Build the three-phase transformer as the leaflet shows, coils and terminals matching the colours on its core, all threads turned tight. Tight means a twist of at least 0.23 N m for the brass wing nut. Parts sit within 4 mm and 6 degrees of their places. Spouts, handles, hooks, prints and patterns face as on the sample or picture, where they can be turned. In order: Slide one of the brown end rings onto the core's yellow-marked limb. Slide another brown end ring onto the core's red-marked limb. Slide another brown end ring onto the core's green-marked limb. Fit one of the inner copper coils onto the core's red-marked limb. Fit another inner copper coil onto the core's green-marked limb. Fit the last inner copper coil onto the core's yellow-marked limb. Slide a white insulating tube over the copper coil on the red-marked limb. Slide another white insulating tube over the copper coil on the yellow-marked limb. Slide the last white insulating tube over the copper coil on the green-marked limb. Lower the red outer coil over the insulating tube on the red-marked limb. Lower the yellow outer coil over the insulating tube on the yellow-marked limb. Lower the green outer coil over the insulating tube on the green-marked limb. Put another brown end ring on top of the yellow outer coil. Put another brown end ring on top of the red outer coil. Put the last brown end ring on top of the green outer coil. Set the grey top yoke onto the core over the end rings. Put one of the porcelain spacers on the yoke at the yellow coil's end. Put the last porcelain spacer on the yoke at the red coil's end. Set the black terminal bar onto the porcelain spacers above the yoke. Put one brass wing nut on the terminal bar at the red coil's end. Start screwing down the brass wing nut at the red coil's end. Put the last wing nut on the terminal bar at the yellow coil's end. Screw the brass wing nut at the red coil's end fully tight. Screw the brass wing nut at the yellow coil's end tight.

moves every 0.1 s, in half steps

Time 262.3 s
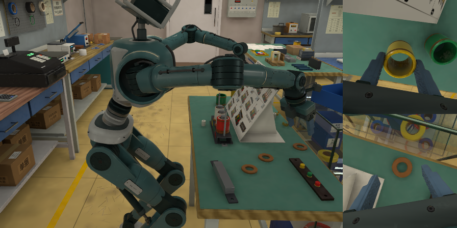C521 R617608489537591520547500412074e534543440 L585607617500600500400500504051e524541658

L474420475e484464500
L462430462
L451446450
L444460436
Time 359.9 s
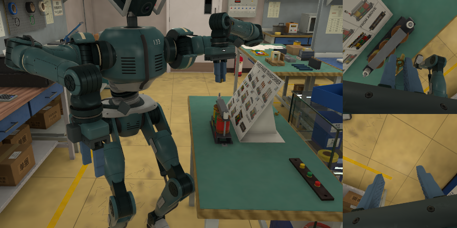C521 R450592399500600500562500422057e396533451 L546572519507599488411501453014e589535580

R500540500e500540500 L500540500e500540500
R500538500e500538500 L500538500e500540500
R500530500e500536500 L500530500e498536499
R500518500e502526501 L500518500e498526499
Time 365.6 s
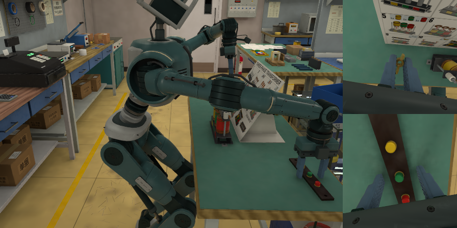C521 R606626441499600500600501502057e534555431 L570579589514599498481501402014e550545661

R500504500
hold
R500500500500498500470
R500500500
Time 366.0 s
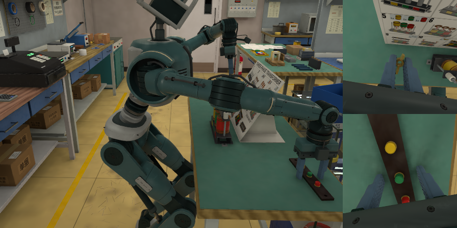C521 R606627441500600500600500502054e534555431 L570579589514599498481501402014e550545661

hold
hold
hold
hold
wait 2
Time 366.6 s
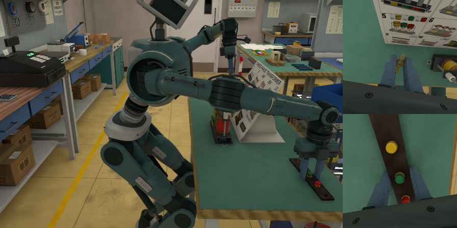C521 R606627441500600500600500503035e534555431 L570579589514599498481501402014e550545661

R500488500500500500490
R500474500
R499448502
R496428505
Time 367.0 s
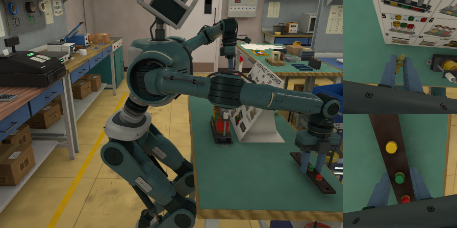C521 R606619441500600500600500503035e533552430 L570579589514599498481501402014e550545661

R487418512e484456494
R475420523500502500500
R462430536
R451442548
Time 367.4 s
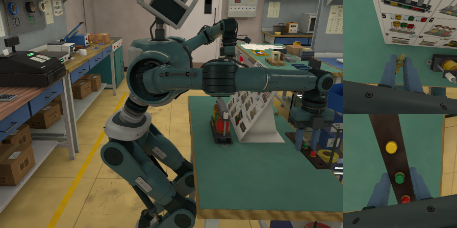C521 R599603448500600499600500502035e528544428 L570579589514599498481501402014e550545661

R439456559502502501500
R429464568
R423470571
R422472573500502500500e469476490
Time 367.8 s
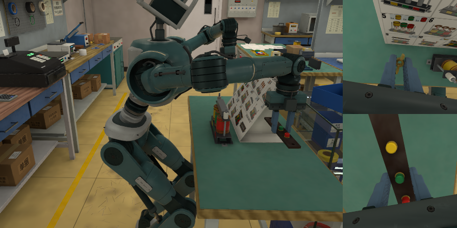C521 R583595462500600500600500501035e520539424 L570579589514599498481501402014e550545661

R424472574
R424472574502502501500
R424476574
R424476577502502501500
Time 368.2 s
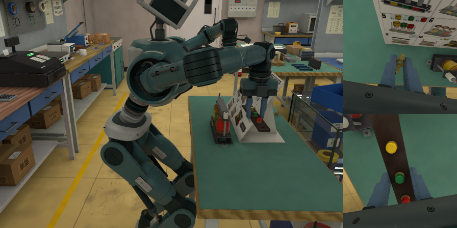C521 R566589478500600500600500499035e516535423 L570579589514599498481501402014e550545661

R428478581e505470515
R433484585500502503500e518464526
R436488590502504501500e528462537
R441492594e535460546
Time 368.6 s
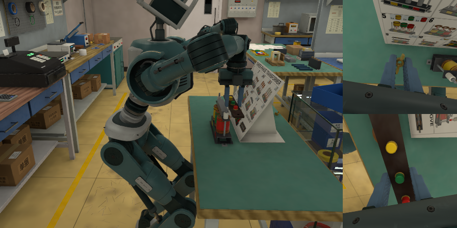C521 R552586497500600499600500497035e519527428 L570579589514599498481501402014e550545661

R446496594
R450498592502502501500
R458500580
R465500565
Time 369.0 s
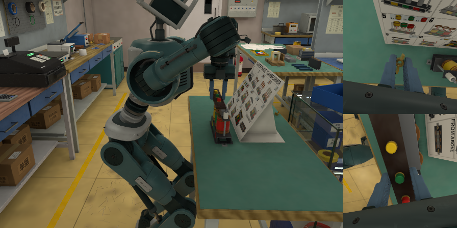C521 R542586515500600499600500496035e528519441 L570579589514599498481501402014e550545661

R478498544
R487498528
R494500513
hold
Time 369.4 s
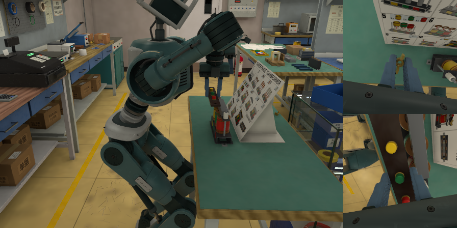C521 R539586520500600500600500496035e531517447 L570579589514599498481501402014e550545661

hold
hold
R504500501
R510500503
R519504508
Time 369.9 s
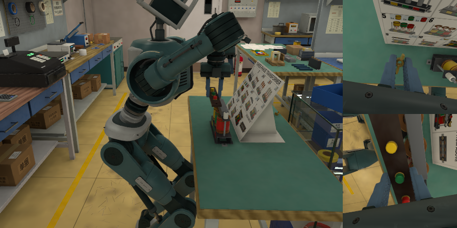C521 R541586520500600500600500496035e532517447 L570579589514599498481501402014e550545661

R525506514
R533508517
R537508518e517502523
R534508516e514502520
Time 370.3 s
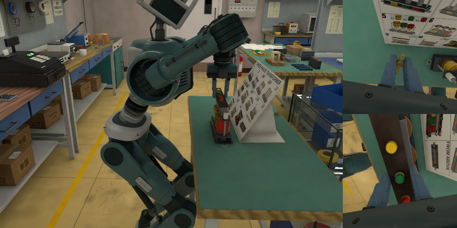C521 R548588524500600500600500496035e535518451 L570579589514599498481501402014e550545661

R526510512e512504513
R515512507
R506512502
R500512500
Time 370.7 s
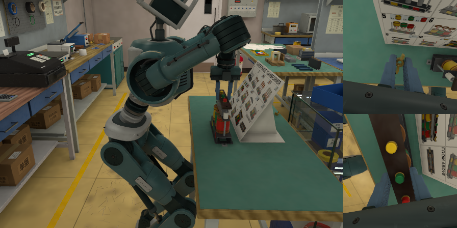C521 R551591525500600500600500496035e538519453 L570579589514599498481501402014e550545661

R500514500
R500516500
R500516500
R500514500
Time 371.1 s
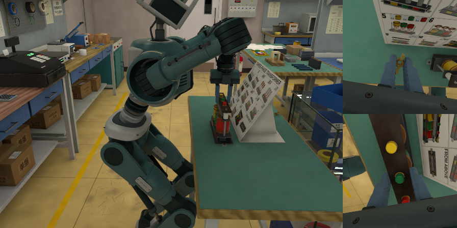C521 R551594525500600500600500496035e539521454 L570579589514599498481501402014e550545661

R500510500
hold
hold
R500502500501500498516 L498500493
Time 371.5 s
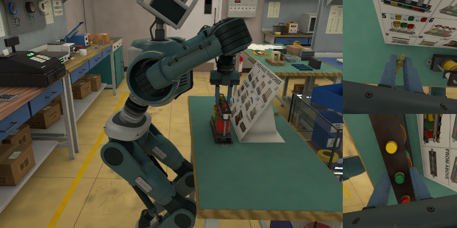C521 R551595525500600499600500496035e539521454 L570579589514599498481501402014e550545661

R500500500 L496500483500498500500
R500490500 L493502471500496500500
R500476497502500501500 L491502458500494500500
R506462487 L489502446500494500500
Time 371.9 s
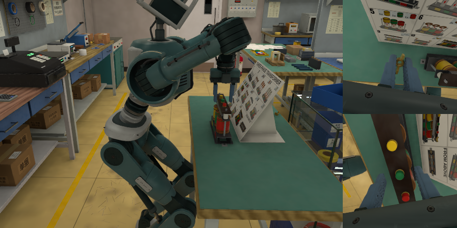C521 R551592525500600500600500496051e538520453 L569580582514599499485501401014e554542656

R512452476500500500504 L486502433500492500500
R521450460 L483504425500490500500
R528456445 L482504419500490500500e546466421
R537472429 L483504415497490500500e539466415
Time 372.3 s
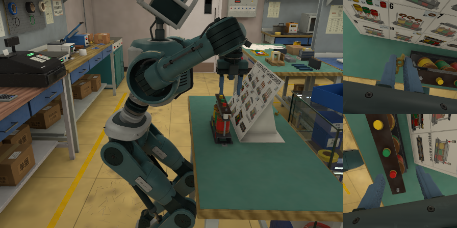C521 R556582515500600500600500496055e533520445 L565580565514599500492502400014e565536640

R544484414 L480504412497490500500
R549494405e463524448 L480504412499490502500
R551500404e465524454 L480502412500490500500
R550500401e468528457 L480502412498490499500
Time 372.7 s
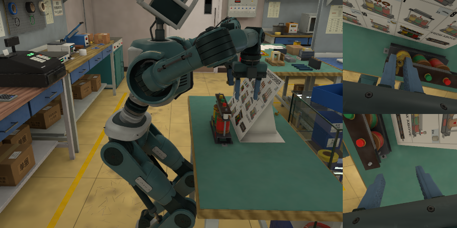C521 R567581494500600501600500496055e525525434 L561581546514599502500502400014e572530619

R550502401497500500500e475526465 L481504415498490499500
R550500401e478522473 L481504415500490500500
R552500402e483524477 L482504413499490502500
R551500404e486518483 L481504415499490502500
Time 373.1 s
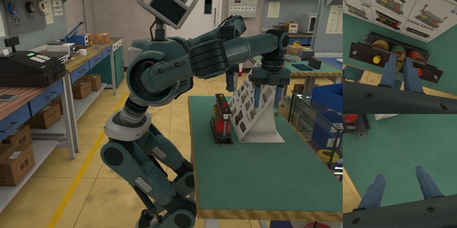C521 R578581473499600500600501496055e520531427 L558582527514599503508501400014e573527598

R547502408 L481504418498490499500
R541500422 L483504422498490499500
R532500438 L486504430500492500500
R524500457 L488502443500494500500
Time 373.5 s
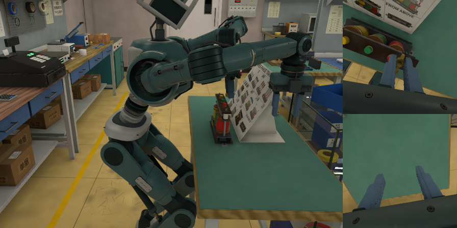C521 R586581456499600500600501496055e519534425 L554583510514599504515502401014e570526580

R514500475 L489502454498494499500
L492500469
R501500498 L496500480499498502500
L498500490
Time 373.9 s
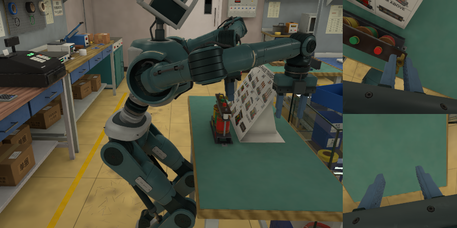C521 R587581454499600500600501496055e519534425 L553583504514599503518501402014e568527573

L500502497500500500500
L500500500
hold
hold
L499504502
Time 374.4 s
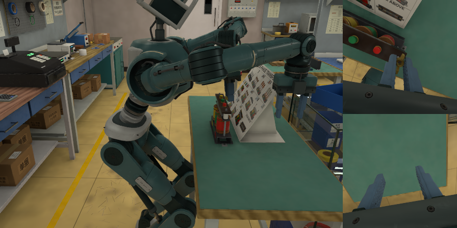C521 R587581454500600500600500496055e519534425 L553583504515599503518501402014e568527573

L497508500
L493516499
L488522498
L488524498
